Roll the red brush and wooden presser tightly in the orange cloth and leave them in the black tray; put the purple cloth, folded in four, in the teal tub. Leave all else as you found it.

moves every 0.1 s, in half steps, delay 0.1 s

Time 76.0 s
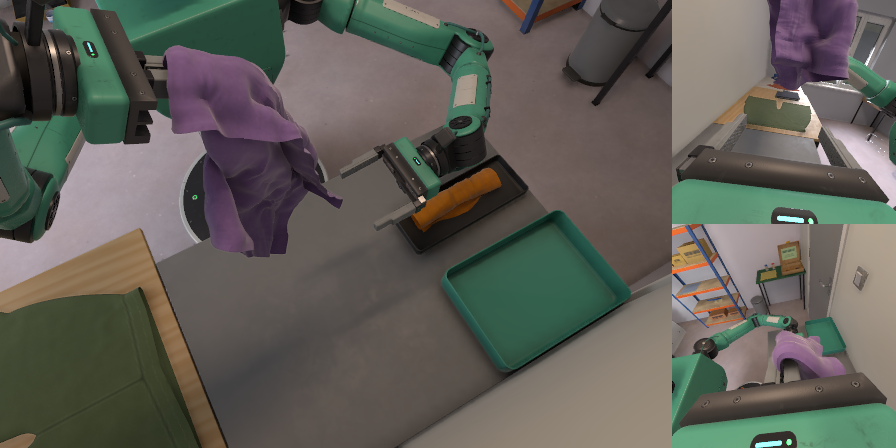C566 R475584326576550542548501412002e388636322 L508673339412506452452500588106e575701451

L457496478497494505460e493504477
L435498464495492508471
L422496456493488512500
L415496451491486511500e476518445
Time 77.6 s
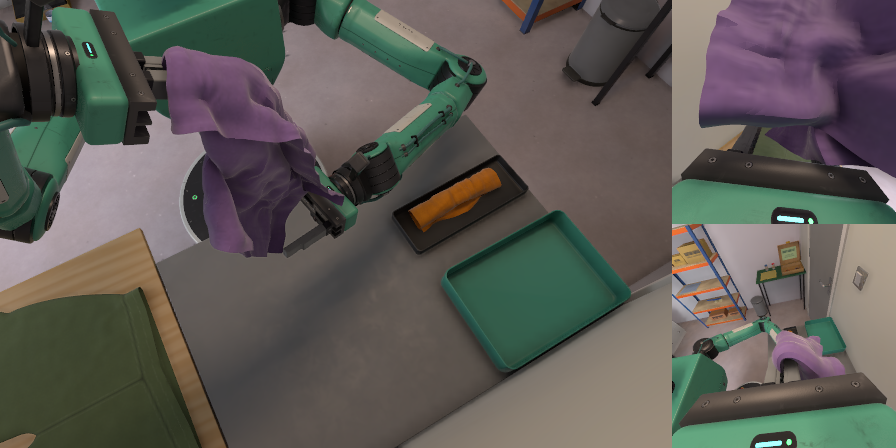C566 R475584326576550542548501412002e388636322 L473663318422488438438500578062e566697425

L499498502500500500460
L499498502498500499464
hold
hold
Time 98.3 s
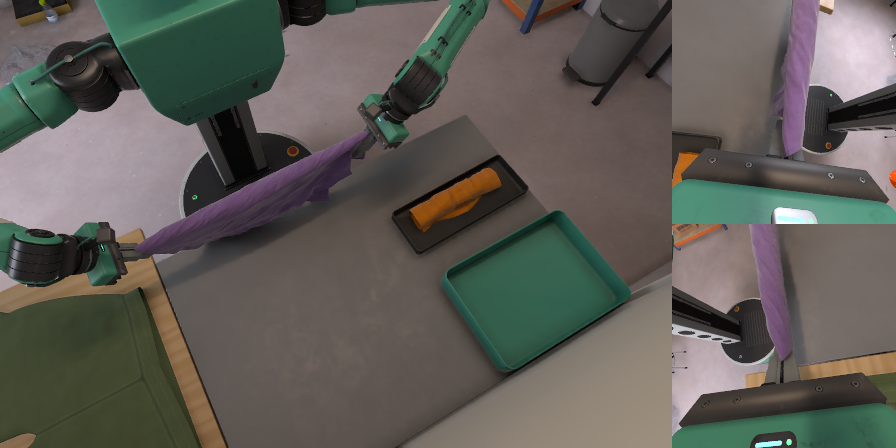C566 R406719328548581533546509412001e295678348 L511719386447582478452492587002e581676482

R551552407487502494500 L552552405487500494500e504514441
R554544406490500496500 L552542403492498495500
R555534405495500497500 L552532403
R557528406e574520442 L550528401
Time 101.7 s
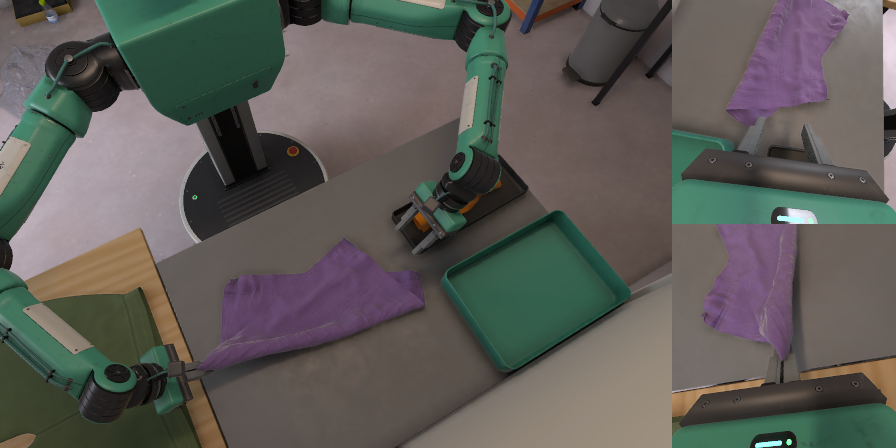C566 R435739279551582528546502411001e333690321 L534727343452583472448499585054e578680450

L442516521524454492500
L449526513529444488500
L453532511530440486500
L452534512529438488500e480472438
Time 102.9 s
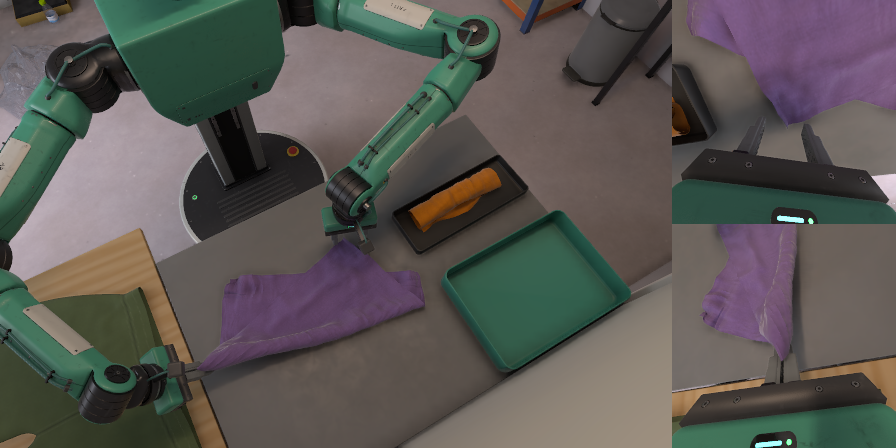C566 R435739279551582528546502411001e333690321 L504744351500600500402500482054e565667420

L501498503
hold
L500500500
L499506494500504500500
L495512490500508500500
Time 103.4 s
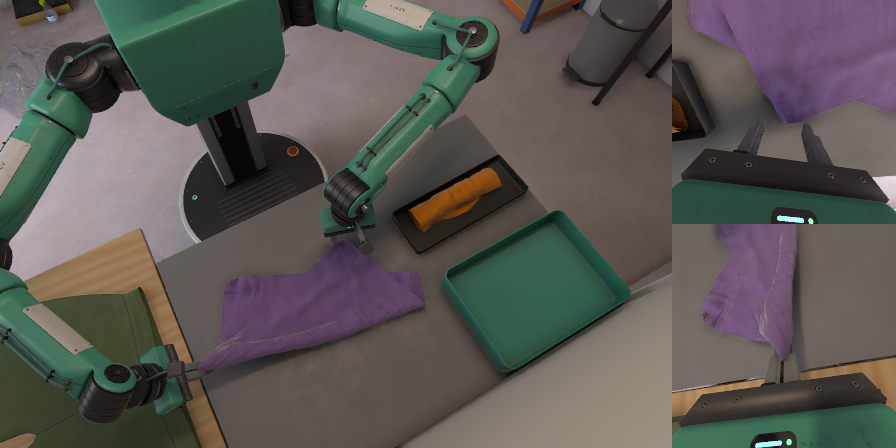C566 R435739279551582528546502411001e333690321 L504744351500600500402500481054e564667418

L493524484500510500500
L495534482500512500500
L496534488500510500500
L498528496
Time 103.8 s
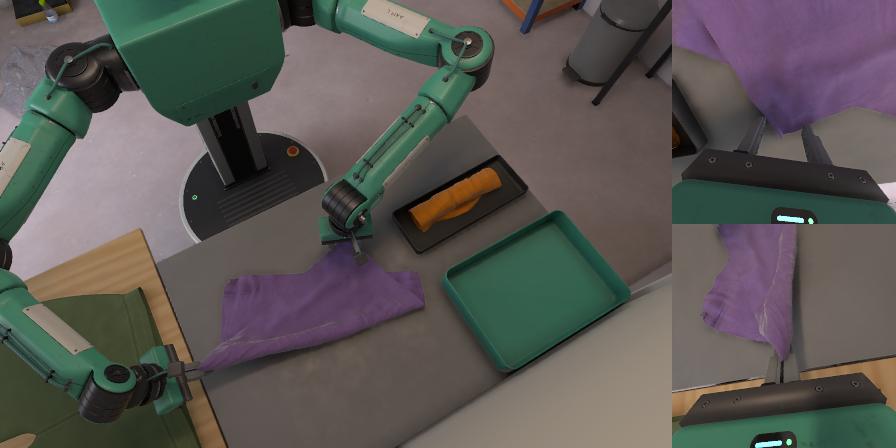C566 R435739278551582528546502411001e333690321 L502751347500600501401500489054e562672414

L500518500
L501510503497500501500
L501504503498500499497
L501504503500500500500
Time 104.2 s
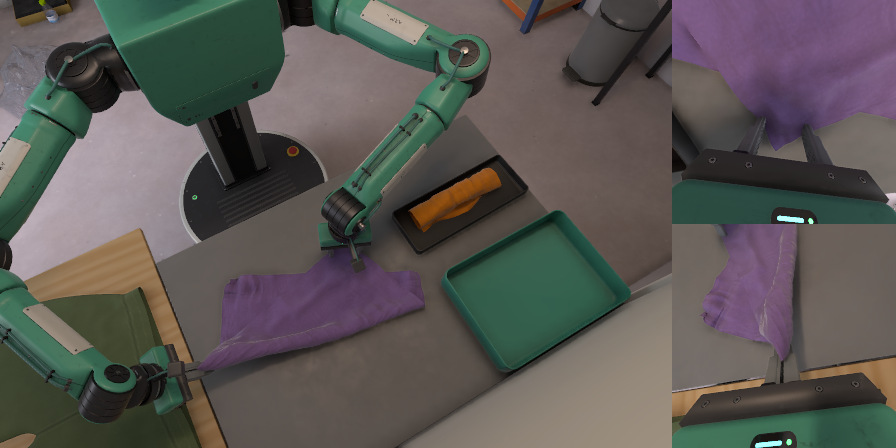C566 R435739279551582528546502411001e333690321 L502754347500600500401500490054e562673414

hold
hold
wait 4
L501504503500500500495
hold
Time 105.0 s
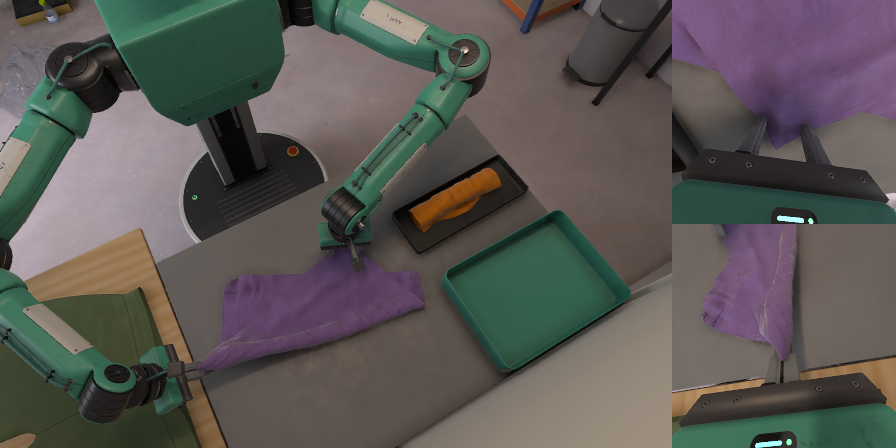C566 R435739279551582528546502411001e333690321 L502754346500600500400500490051e562673414

L501506503500500500495
hold
L501504506500500500495
hold
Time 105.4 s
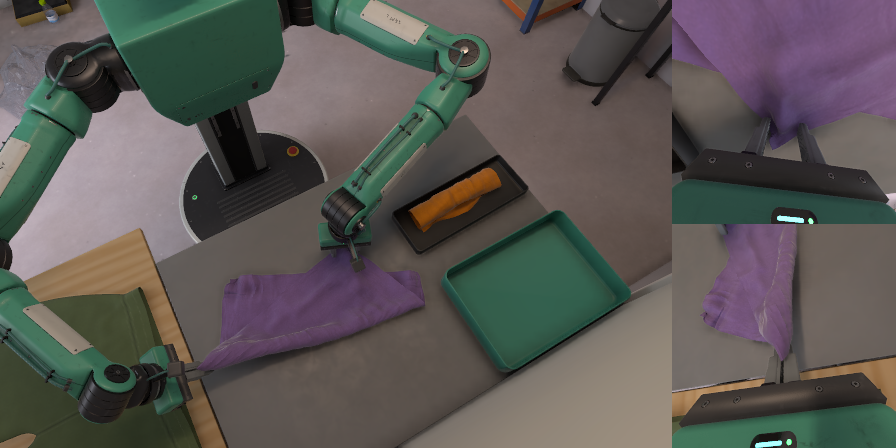C566 R435739279551582528546502411001e333690321 L502754346500600500400500490036e562673414

L501504503500500500495
hold
L502506504502500501495
hold
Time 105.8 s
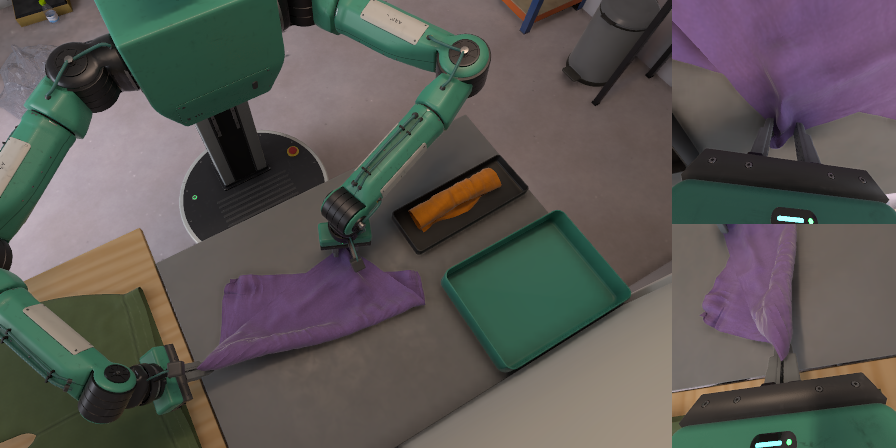C566 R435739279551582528546502411001e333690321 L502754346500600500400500490031e562673414

L500504504500500500495
hold
L500504504500500500495
hold
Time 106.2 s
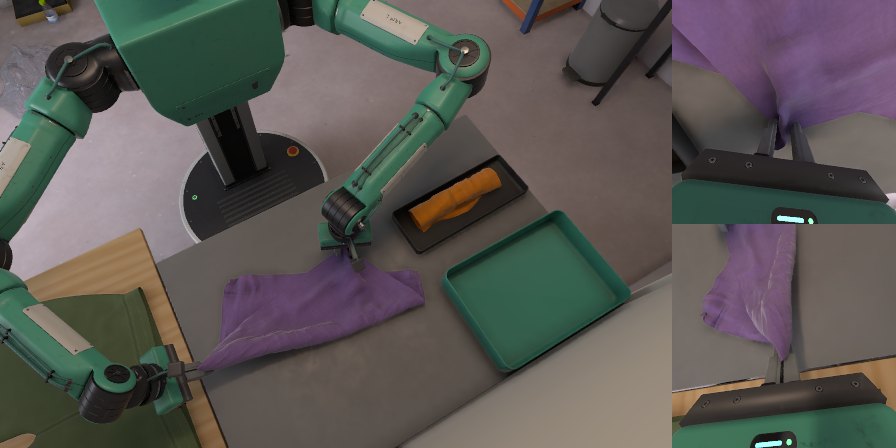C566 R435739279551582528546502411001e333690321 L502754346500600500400500490016e562673414

L501506506500500500495
hold
L502504504502498501497
hold
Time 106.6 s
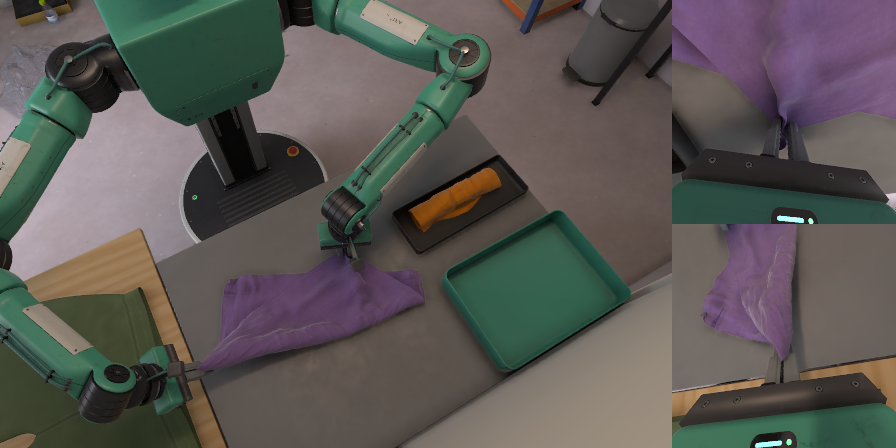C566 R435739279551582528546502411001e333690321 L502754346500600500400500491011e562673414

L501506503501500498497
hold
L500504504500500500500
hold
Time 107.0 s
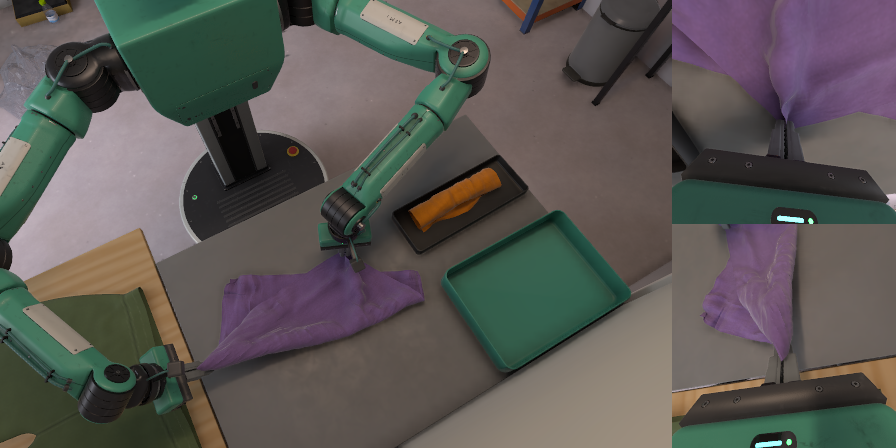C566 R435739279551582528546502411001e333690321 L502754346500600500400500490002e562673414

L502504504500500500497
hold
hold
R497486517500508504500 L501488513499504502505
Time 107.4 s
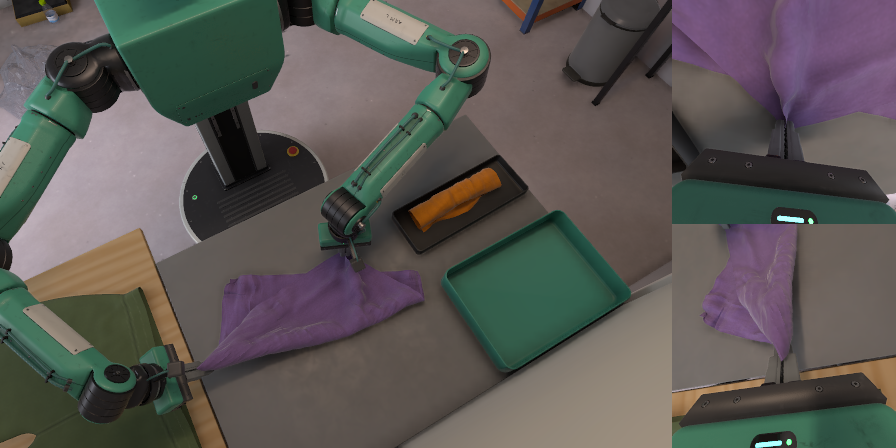C566 R435739279551582528546502411001e333690321 L502754346500600500400500490002e562673414

R489470536500516512500 L504464524498508503500
R480446565502526520500 L505430536496514507500
R474428587505536527500 L508402547492520509500e532456558
R470420597505542529500 L509390553491524511500
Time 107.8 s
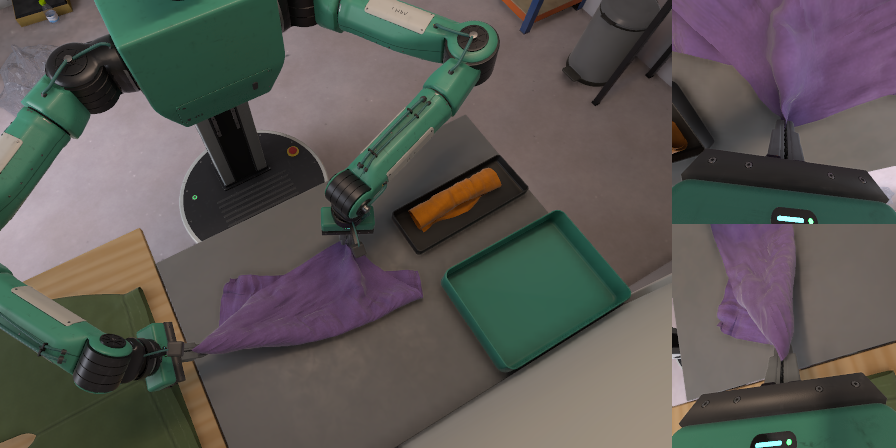C566 R431729291543588520527508404001e324683325 L503740353496600496400496501002e568667424

R470418601507544530500 L509388553493524512500
R470418601507546530500 L512390552493524512500
R471418600507544530500e492452505 L509388553493524512500e524466574
R466416599508538529500e499452502 L502390558495522511500e516466564
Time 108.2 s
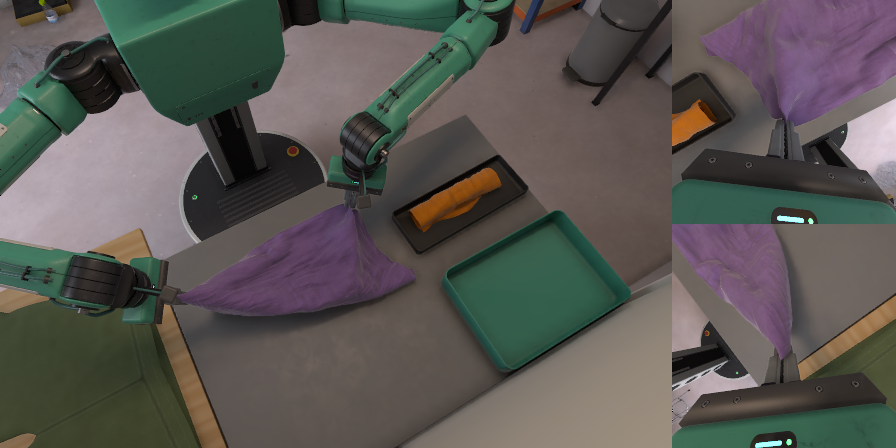C566 R425713311530595512495514401001e319676327 L506718363487599492402489518002e573661437

R463412597511532524500e499458502 L491392563497518512500e510472556
R460410590517520515500e492466509 L477398571503510514500e510474551
R458408587520508506500 L463404578508504517500e505476541
R457408584521504501500 L455408580510500518500e501474536
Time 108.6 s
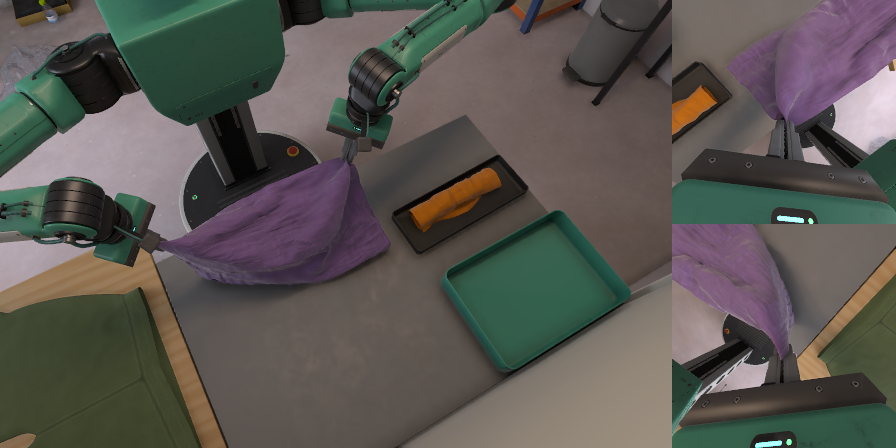C566 R416694331519597515473520406001e317666329 L503695378477597493406479528002e576654451

R455406583521502501500 L454408582511498516500e500472533
R457408584523500500500 L454410585513498517500e500476533
R456416586523500500500 L455418583512500519500e499480532
R456446586525500502500 L452450583513500520500e503496530
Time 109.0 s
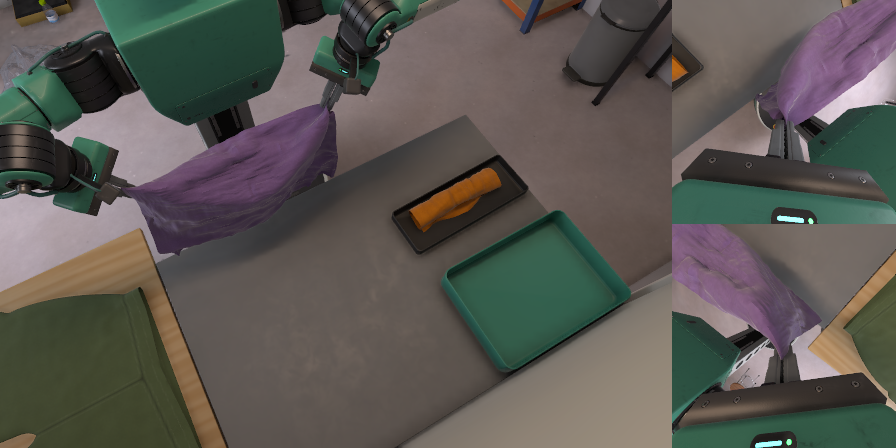C566 R407675349520594529471534410001e311661334 L493676396465593500409466525002e576648459

R456484581525500502500 L455488580516498520500e505510529
R468536563521500504500 L466538561517498515500e510528522
R479580541514500504500 L478582538514498508500e510538514
R491604518507500504500 L490608515508500503500e511544505
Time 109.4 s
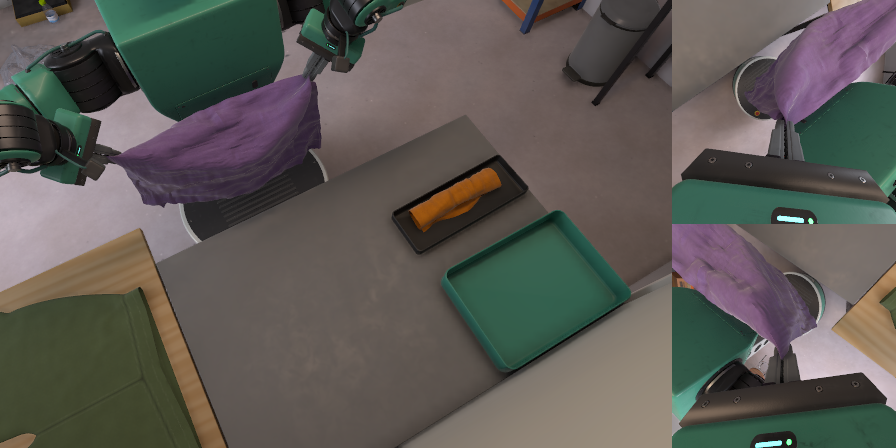C566 R398677364518589543470546417001e304663340 L485678411454588509414453520002e577649466

R500608504501498503500 L498610503e508544498
R502584501 L500584500499500497500
R500552500497500501500 L502554501499500497500
R499524502 L502526501
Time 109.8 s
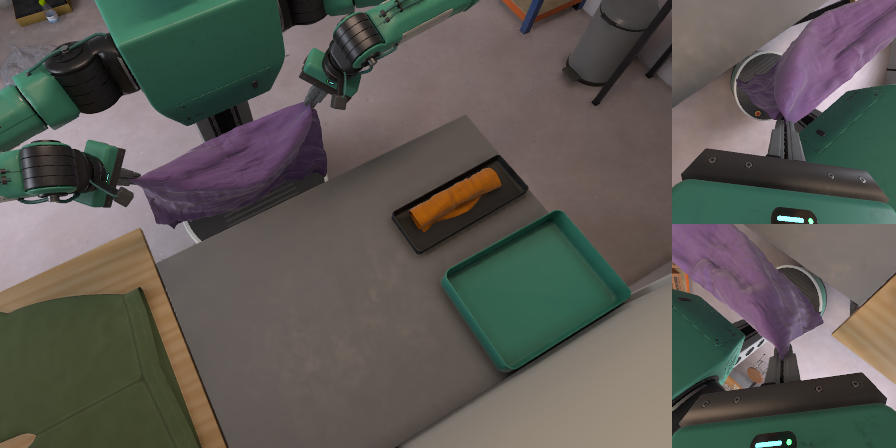C566 R398698365515588545470547417001e299670344 L484699412454588511414453519002e579658467

hold
hold
L499498502
hold
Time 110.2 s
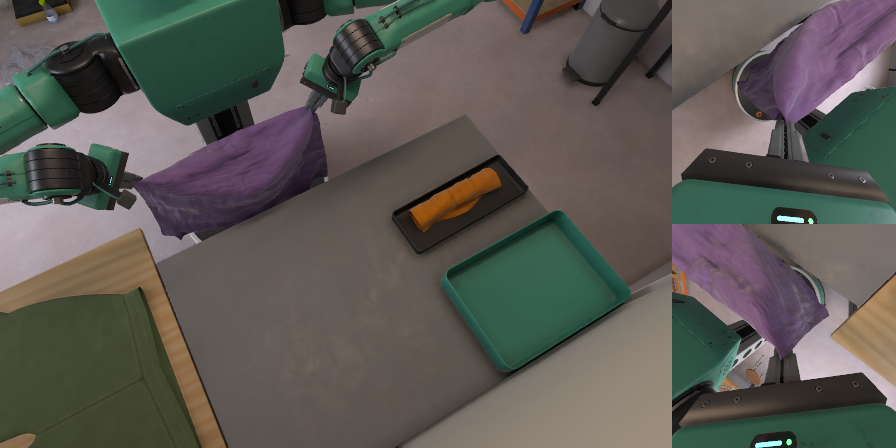C566 R398700365515589544470546417001e299670344 L484701412454588511414453519002e580660466

hold
hold
hold
hold
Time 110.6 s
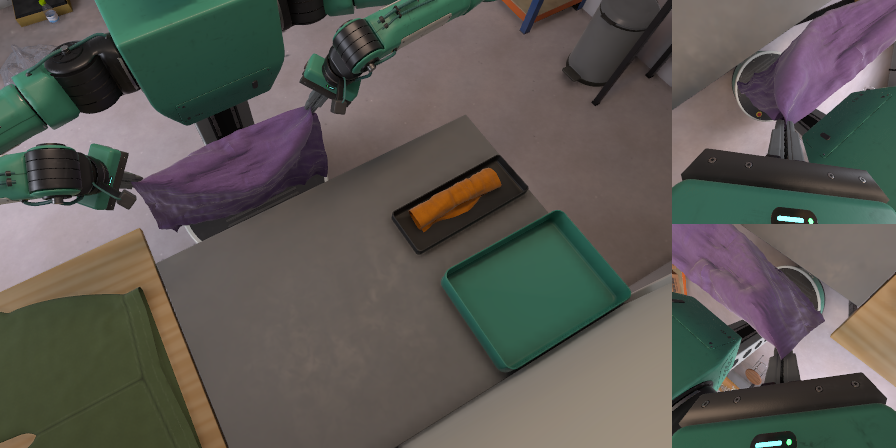C566 R398700365515589544470546417001e299670344 L484701412454588511414453519002e580659466

R508510484496500500500 L508510486498500496500
R518524464491500499500 L520524468494502491500
R532540442482500498500 L532540445488502485500
R540550426476498497500 L543550428484500480500
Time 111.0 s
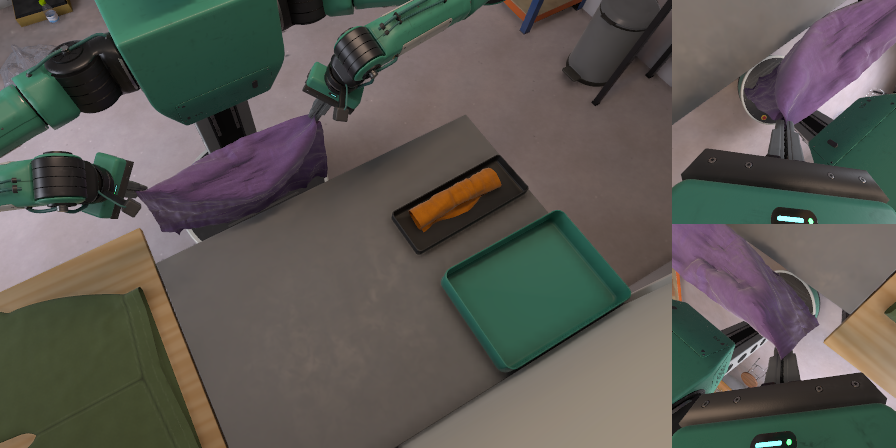C566 R402705357516591537470540413001e302671341 L488706405460591507411459522002e580661463

R542554418473498497500 L548556419483500478500e496506462
R544556414472500496500e536506468 L550558416483502478500e493504458
R545556413472500496500e539506468 L551554414482502479500e494510461
R546550411475498498500e542508467 L551550414484502480500e496514462
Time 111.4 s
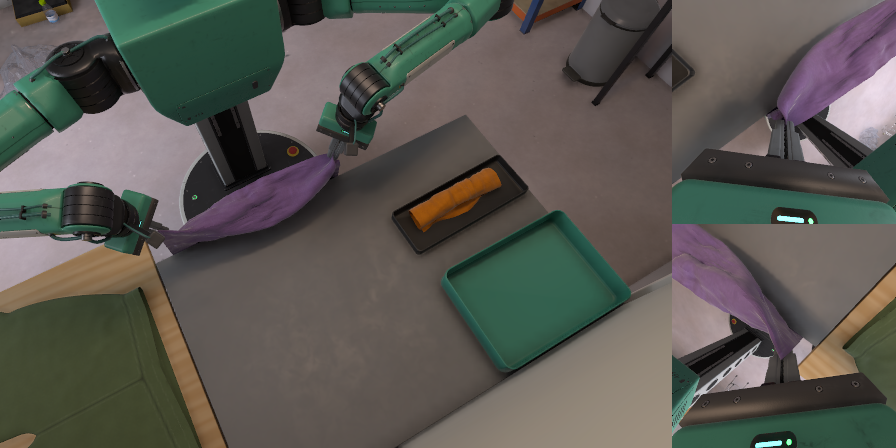C566 R411716341517596521472526408001e308673336 L498717388473596498407474527002e579662456

R547540409481498500500e548508464 L551542411489500484500e491510454
R549530406487500501500 L553530408493500489500e489508453
R551522404492500502500 L554520406497500493500e485508448
R553516404494500501500 L552516405500500496500e485510446
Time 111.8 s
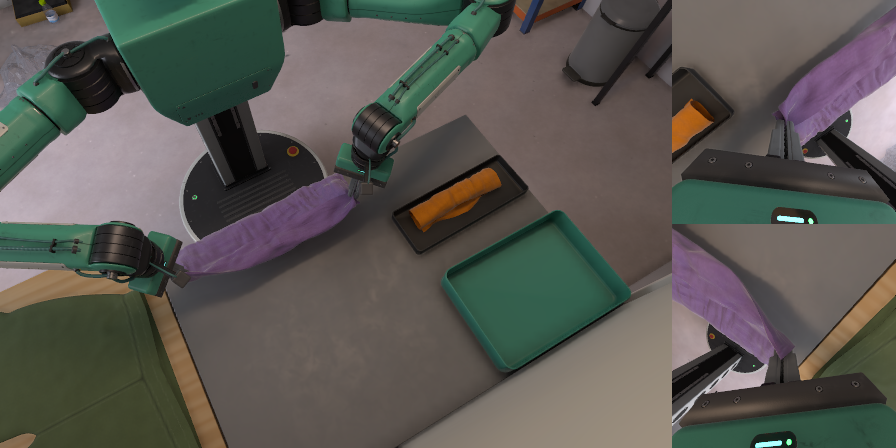C566 R422725320516598511473515405001e318674328 L509726368483598492405486529002e577664447

R553512404 L553512404e481508443
R554510402497500501500 L554508402e478508441
R554506402 L554506402e474508439
R551504407 L551504407
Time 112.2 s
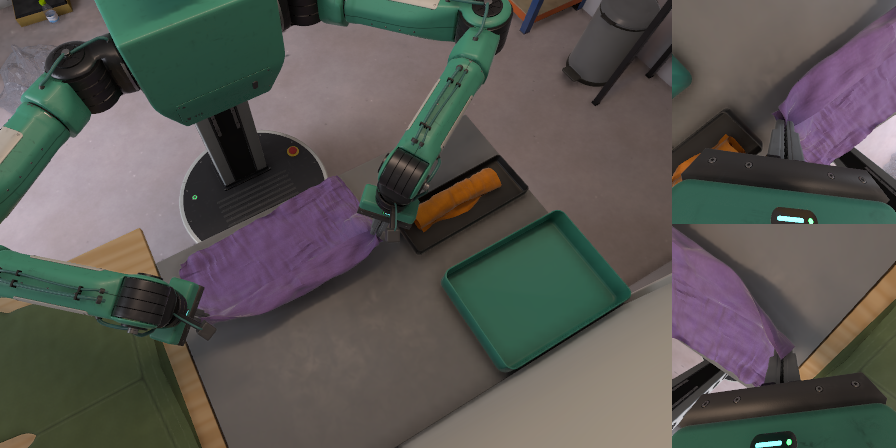C566 R435728295515598510473514405001e337675318 L522729343484598493405486529002e572667431

R540502426 L541502427
R527500449 L528500451
R513496475 L514496478
L503496495
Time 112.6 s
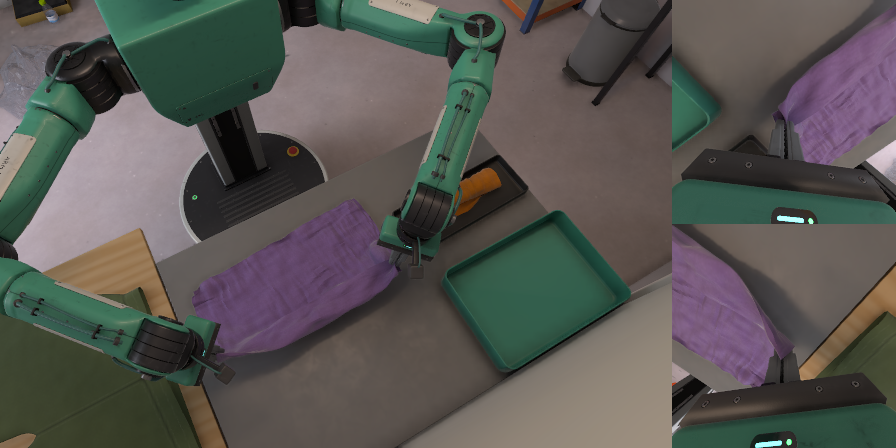C566 R442729283516598510473514405001e346676316 L529730331484598493405486529002e568668425

L499496502498500499500
L499498502
hold
hold
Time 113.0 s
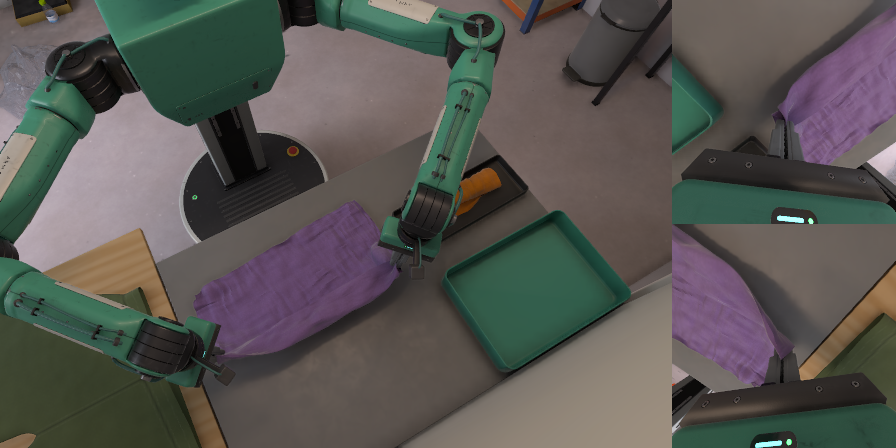C566 R442729283516598509473513405001e347676315 L529730331484598492405487529002e568668424

hold
R493486512496498502500 L492488516502496497500
R484476525494494506500 L482480533504494493500
R470472545493490507500 L469476556505490492500e507476516
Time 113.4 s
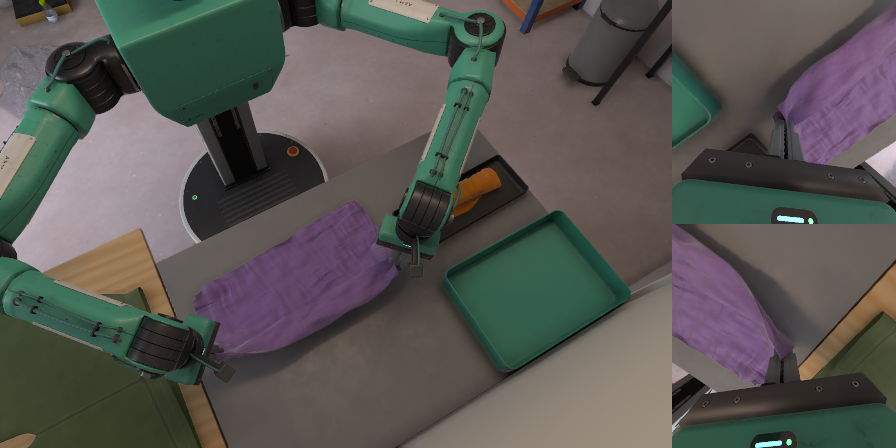C566 R441727285514599508474511404001e346676316 L528729333486599493404488527002e568668425

R459480557494488510500 L460480572505488492500e510472525
R456512562495492508500 L456506578504492493500
R455548564497496505500 L455538580505496496500
R456566562500498504500e457516516 L457554577505498496500
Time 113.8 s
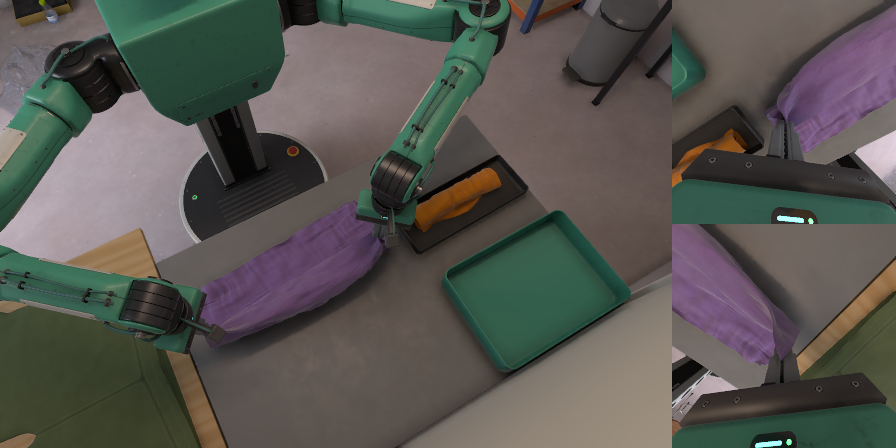C566 R431729299508600504480505402001e335675319 L518730351492600495402493520002e572664432

R456564562499498506500e464516515 L458556578505500496500e508516514
R457548561495500508500e470516514 L458552578504500493500e505514508
R461536556494500510500e478510510 L461546570505500492500e499512494
R471538539495500508500 L474546550505500492500
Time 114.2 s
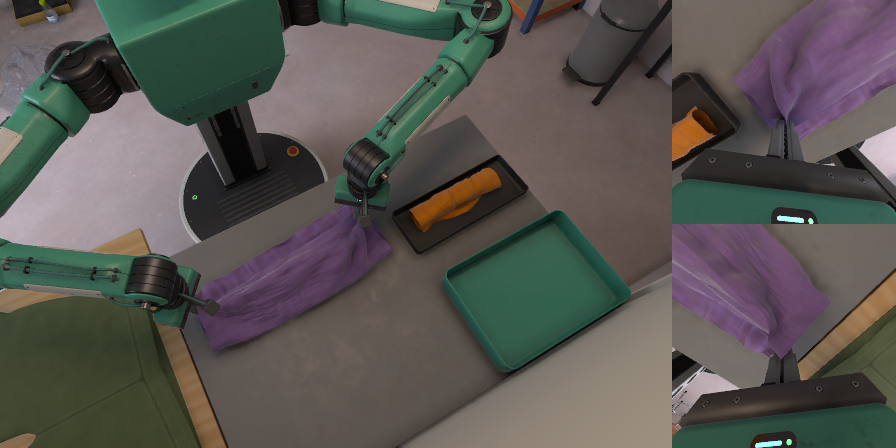C566 R423740310504600502480503402001e329678322 L509740365496600498402497519002e573667435

R483542520496500507500 L486548529504500493500
R492542505 L497546512
R499536497 L503538502
R500524496 L506526499
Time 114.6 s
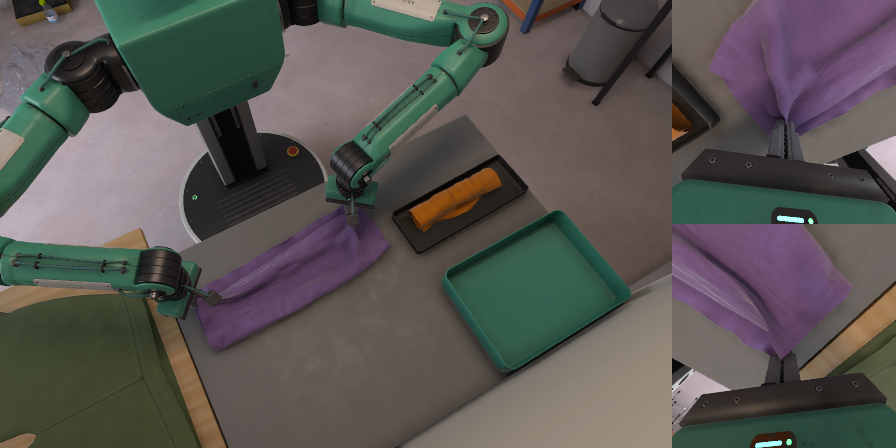C566 R420750314501600500481500402001e328681323 L506751370500600500402500519002e572672432

R499514497 L506514499
L504506498
hold
hold
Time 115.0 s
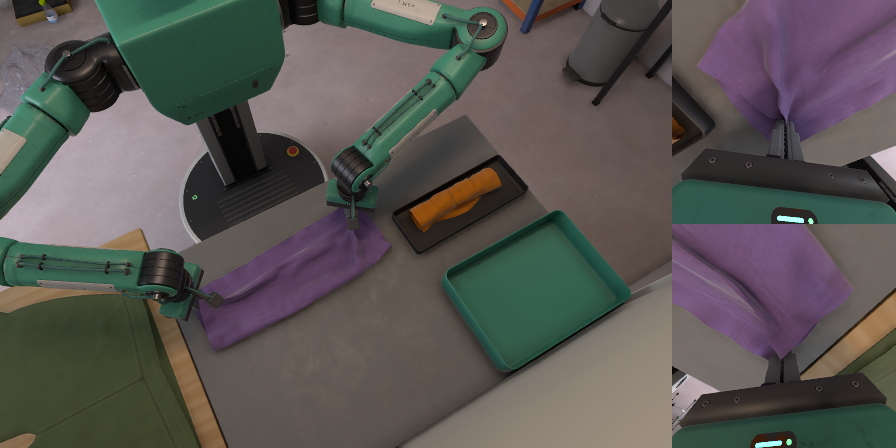C566 R421751314501600500481500402001e328682323 L507753370500600500402500519002e572673432

hold
R497506498501500503540 L503498502501500498540
R498504499501500503540 L502498501501500498540
R502498501500500500540 L499496502500500500540
R502488504500500500524 L498494503500500500528
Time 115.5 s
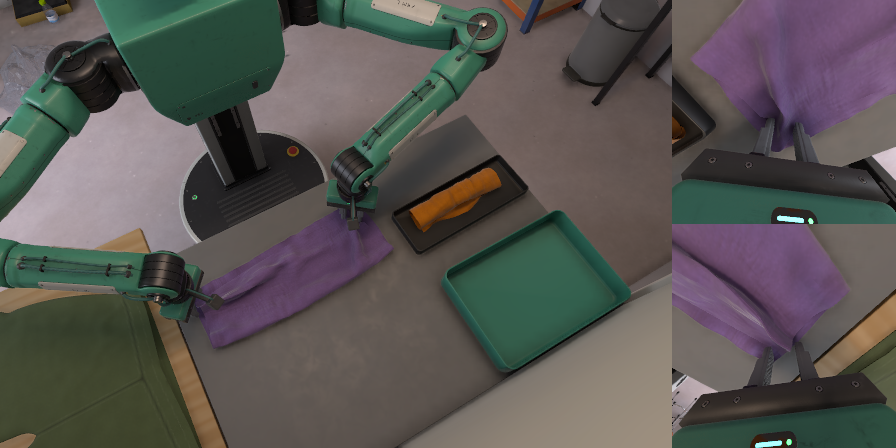C566 R420751314500600501481501402050e328682323 L507753370500600500402500519047e572673432

R502488504 L500494504
R502492504 L499496502
hold
hold
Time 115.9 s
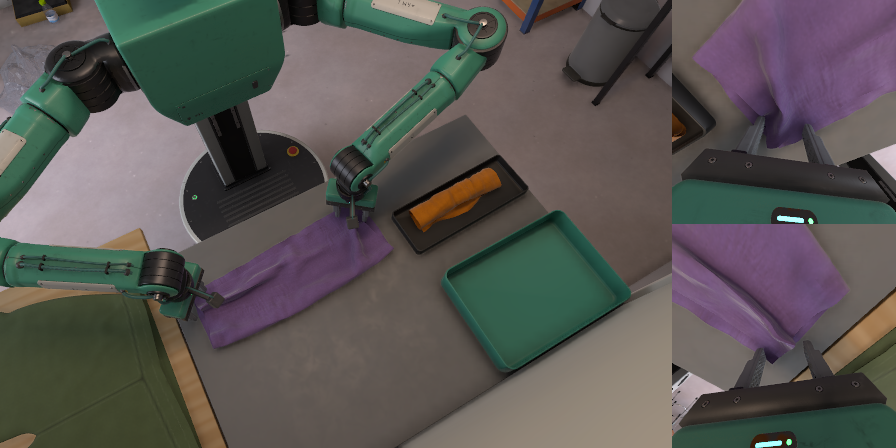C566 R421750315500600501481501402056e328682323 L506753370500600500402500519056e572673432

hold
R501488503 L499486502
R504480505498504499496 L498474499500498500496
R512474515497514498500 L493464484502486501500e492480486
R524472529496526495500e515490491 L487462464503474502500e483478466
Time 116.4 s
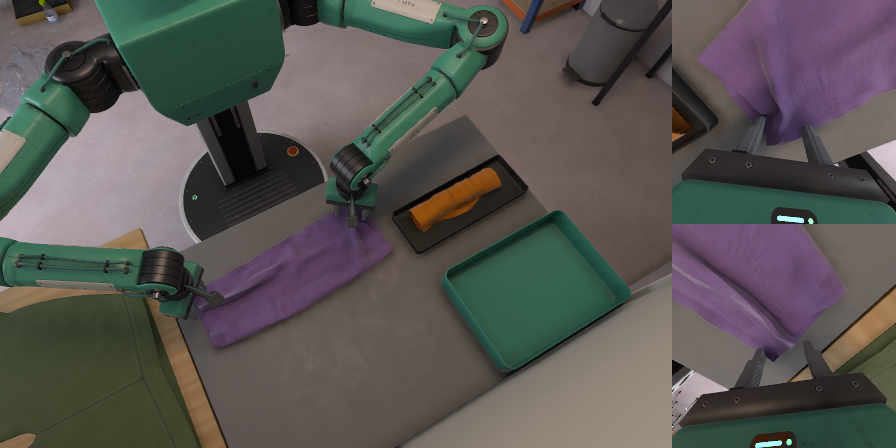C566 R421747315501600500478500402056e329681322 L506749369500600501401500517052e572670431

R539478548495542492500e529492488 L482470439506458501500
R550486560494556491500e539498482 L477482420507444500500
R556490566493562489500e548508480 L474490410509438501500
R557490567493562489500 L471492406508438503500
